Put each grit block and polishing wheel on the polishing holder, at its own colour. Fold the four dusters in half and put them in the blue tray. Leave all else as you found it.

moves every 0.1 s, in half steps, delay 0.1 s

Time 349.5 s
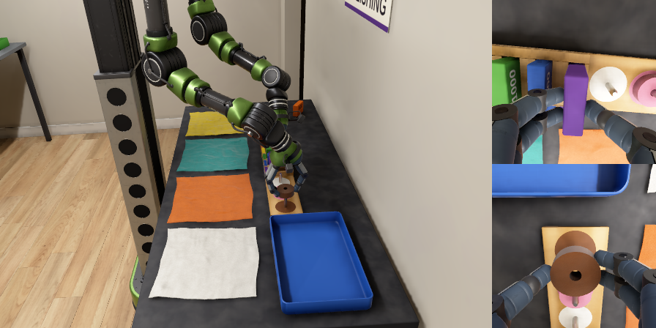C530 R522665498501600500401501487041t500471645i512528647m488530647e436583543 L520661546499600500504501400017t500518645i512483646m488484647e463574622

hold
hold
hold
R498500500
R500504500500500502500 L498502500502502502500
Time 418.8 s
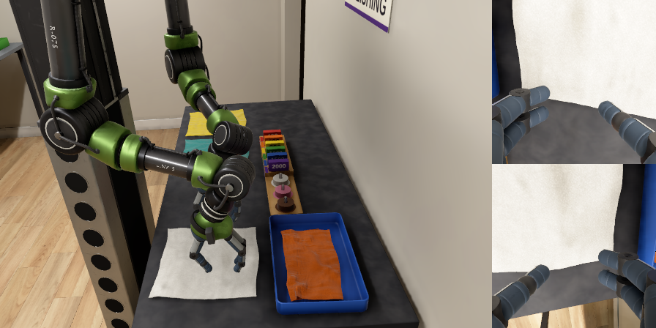C530 R480664422512599500599488501050t500466646i512533647m488532647e410581440 L477665469511599500401511499048t500533645i512469647m488468646e451583544

L560482498501498482500t500488500i500512500m500511500
L578478498502496478500t500488500i500512500m500511500
L592476497502496476500t500489500i500511500m500511500
L596478497502496476500t500495500i500505500m500510500
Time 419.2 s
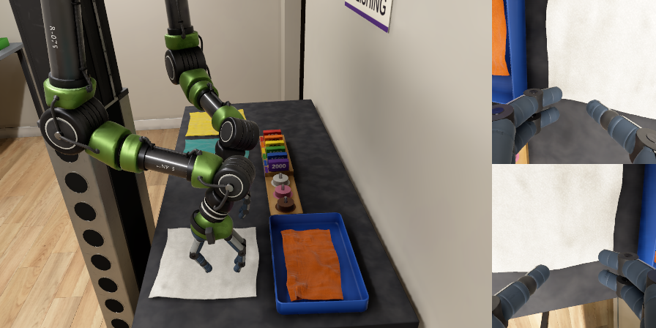C530 R480664422512599500599488501050t500466646i512533647m488532647e410581440 L489662469522598501402522497019t500518645i512483647m488481646e453583542

L599482495502498476500t500495500i500505500m500504500
L598486497502498478500t500499500i500501500m500499500
L601490495501498480500t500493498i500506498m500503499
L600494497501498482500t500499500i500502500m500502500
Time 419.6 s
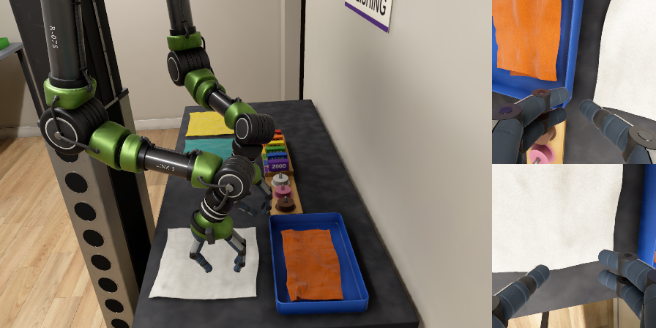C530 R480664422512599500599488501050t500466646i512533647m488532647e410581440 L506659468533594502406533496010t500514645i512487647m488485646e456583537

L600498497501500484500t500495498i500505499m500505499
L600502499501500484500t500491496i500508497m500508497
L600504497501500486500t500502501i500499501m500500501
L600506497501500486500t500504502i500497501
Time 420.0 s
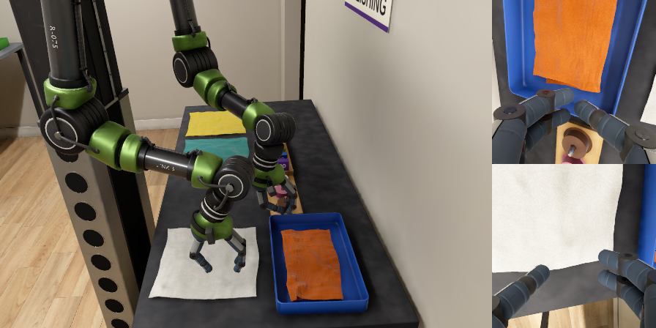C530 R480664422512599500599488501050t500466646i512533647m488532647e410581440 L523660467541591502409541496000t500507642i512493645m488492645e462581531

L598510497501500488500
L598516499499500488500
L594528499499500488500
L584542500501500490500
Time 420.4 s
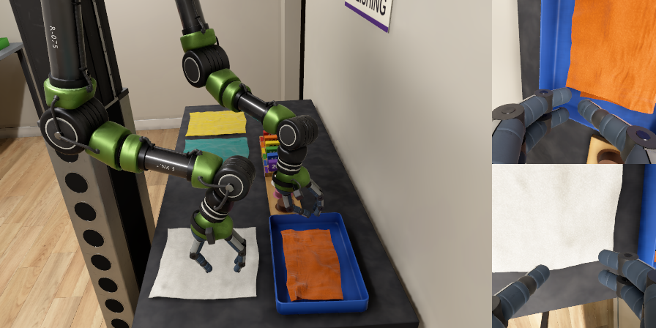C530 R480664422512599500599488501050t500466646i512533647m488532647e410581440 L540662467547588502412547496007t500513645i512489647m488488647e471579524

L560554500
L536560501500500496500
L514556501
L506544500
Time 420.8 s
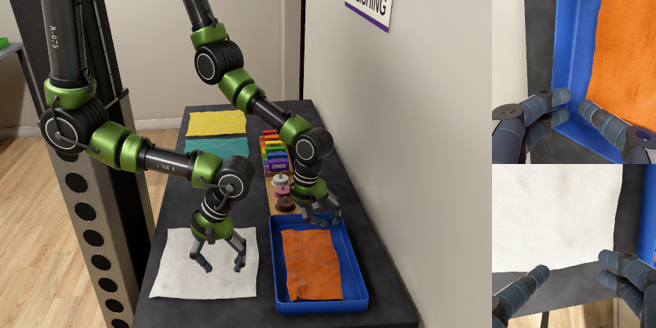C530 R480664422512599500599488501050t500466646i512533647m488532647e410581440 L549672466550587503413550496007t500513645i512488647m488488647e480574518

L500526502
hold
hold
hold
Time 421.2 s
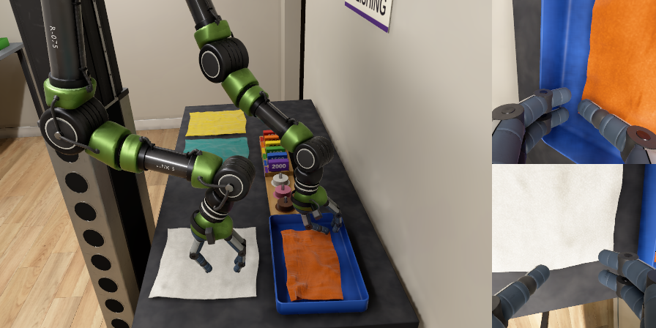C530 R480664422512599500599488501050t500466646i512533647m488532647e410581440 L549675466550587502414550496007t500513645i512488647m488488647e482573516

hold
L500502500
L500504500
L498506502
L498506502
hold
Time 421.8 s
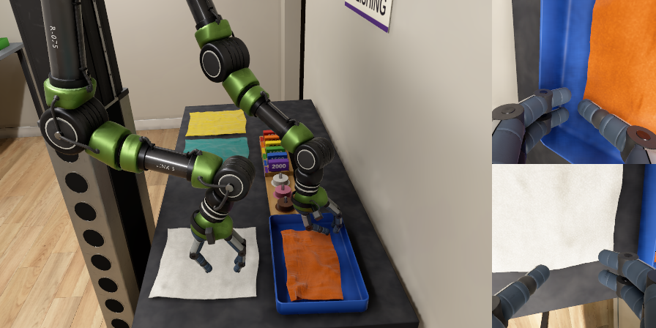C530 R480664422512599500599488501050t500466646i512533647m488532647e410581440 L549676466550587502414550496007t500513645i512488647m488488647e483573515

L498502502
L498502502
hold
L496502502
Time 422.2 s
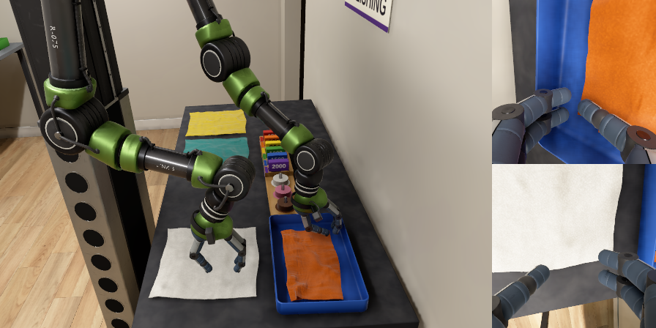C530 R480664422512599500599488501050t500466646i512533647m488532647e410581440 L549677466550587502414550496007t500513645i512488647m488488647e483572515

L492502505
L489502507
L487502509
L487500509t500502501
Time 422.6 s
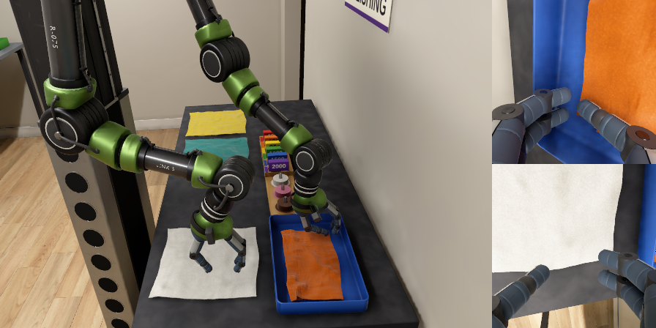C530 R480664422512599500599488501050t500466646i512533647m488532647e410581440 L548677467550587502414550496006t500511645i512488647m488488647e482573516

L485500507
L485500507t500503501
L485500507
L487500509t500504501
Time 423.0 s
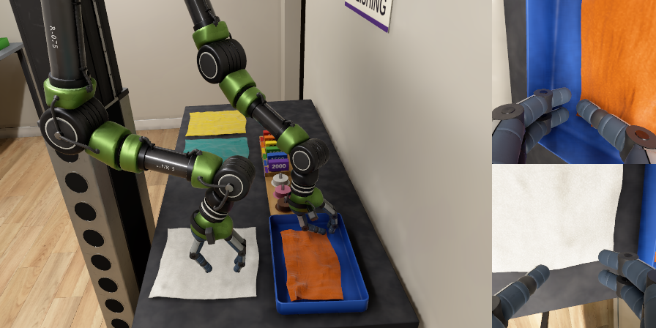C530 R480664422512599500599488501050t500466646i512533647m488532647e410581440 L546677468550587502414550496006t500511645i512488647m488488647e480575518

L487500509
L485502509
L485502509t500504501
L487500507
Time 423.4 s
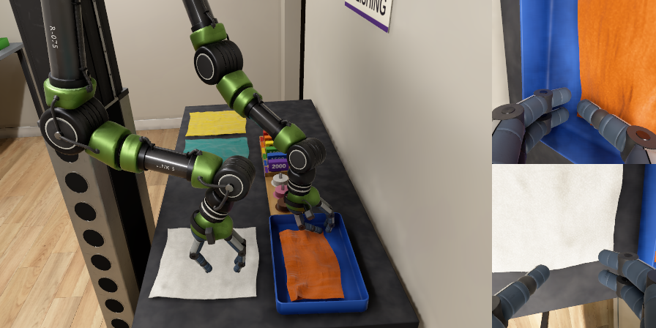C530 R480664422512599500599488501050t500466646i512533647m488532647e410581440 L544677469550587502414550496006t500512645i512488647m488488647e477576520

Lt500505502
hold
hold
L498502502
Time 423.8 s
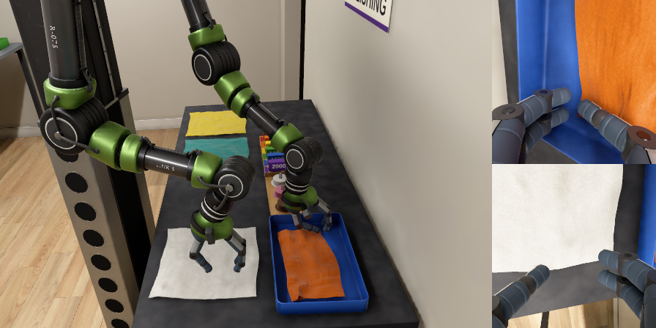C530 R480664422512599500599488501050t500466646i512533647m488532647e410581440 L543677469550586502414550496007t500512645i512488647m488488647e476576520

Lt500505502
L498498502
R496502502 L496482502500500502500
R494506502500500502500 L492462501500500504500
R488510501 L484436501500500506500
R486514501500500504500 L472418500499500508500t500502499i500496500m500496500
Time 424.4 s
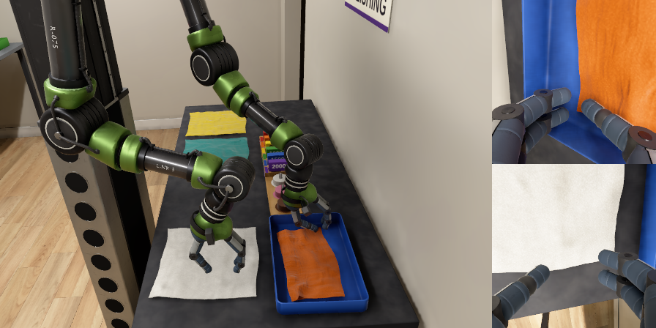C530 R480664422512599500599488501050t500466646i512533647m488532647e410581440 L542674469549587502413549496011t500517647i512488647m488488647e475577522

R482516503500500504500 L448420502499500510500t500509499i500487500m500488500
R482516503500502504500 L426434503499502512500t500516499i500479500m500480500
R484514501500502504500 L408456503499502514500t500515499m500482500
R486514501 L398472503499502514500
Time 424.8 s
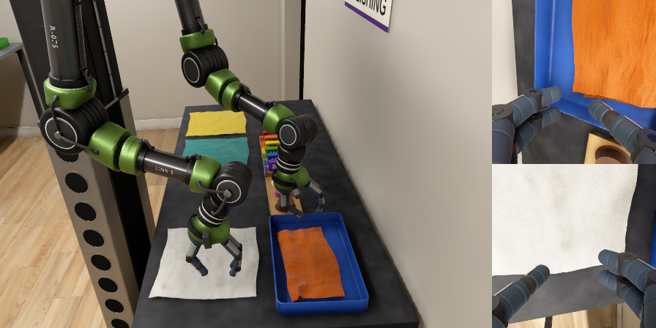C530 R477667423509600500600491501050t500466646i512533647m488532647e410581441 L531661470543590501410543496041t500530646i512472647m488472647e466581530

R488512501500500504500 L394486502501502514500
R490512501 L394492502501504514500
R488510501500500504500 L394498502499504514500
R488510501 L392500502499502516500
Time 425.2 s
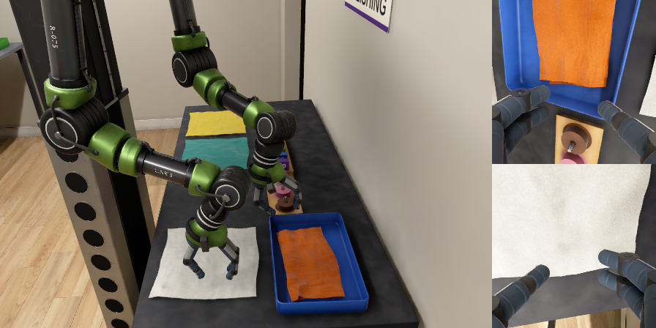C530 R475670422507600500600493501050t500466646i512533647m488532647e410581441 L514659470535594501407535498050t500534645i512467647m488467647e458582536

R486510501 L392506502499502518500
R486510501500500502500 L392508500501502520500
R484512501 L394512500501502520500
R482512501500502504500 L394516498501502520500
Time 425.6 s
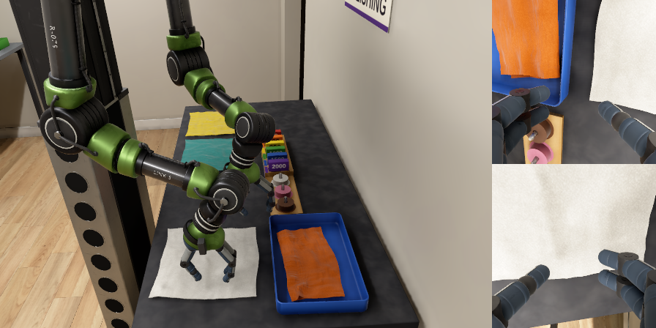C530 R473671422506600500600494501050t500466646i512533647m488532647e410581441 L496660470526597501403526499050t500534645i512467647m488467647e453583541

R482512503 L396520498498502522500
R482512503 L398526499498502524500
R482514503500500502500 L402536499498502524500
R484516501500500504500 L410548499498502524500
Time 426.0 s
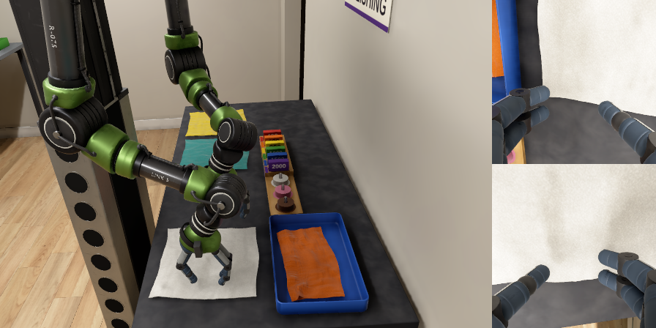C530 R470674423504600500600496500050t500466646i512533647m488532647e409581441 L478665469513599500401513500050t500534645i512467647m488467647e452583543

R486518501 L430558499501500520500
R490518499 L452562499501500516500
R492518499502500502500 L474556498499500512500
R494514500 L486546499
